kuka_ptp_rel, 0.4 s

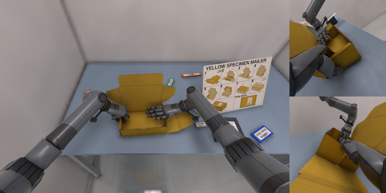R joints 31 20 -21 54 91 -78 -86, 535 -102 787, -14 37 -92, 5 93 37, 26, tips 51 105 74, 33 143 96, 6 153 102, -22 145 97. L joints 20 30 -29 87 70 -70 -63, 520 128 810, 1 -5 -100, -8 100 -5, 4, tips 17 -35 122, 24 -55 124, 6 -55 124, -13 -56 120. Torso joints 742. Base. Head 0 50. Camera 123 0 1493, 65 0 -76, 0 -100 0

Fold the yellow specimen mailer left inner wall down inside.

R: PTP_REL {A1 -1.88, A2 1.58, A3 0.24, A4 6.21, A5 -0.23, A6 -0.50, A7 4.00}
R: SET_ring({ring_x 0.0, ring_y 0.5, ring_z -1.1})
L: PTP_REL {A1 0.49, A2 -0.49, A3 -1.53, A4 -0.90, A5 -2.24, A6 0.59, A7 1.31}
L: GRIP(0.0)
L: SET_thumb({thumb_x 0.2, thumb_y -1.1, thumb_z -0.1})
L: SET_index({index_x -0.1, index_y -0.4, index_z 0.9})
L: SET_ring({ring_x 0.1, ring_y -1.1, ring_z 1.2})
SET_base({forward 0.0, left 0.0, turn_left 0.06})
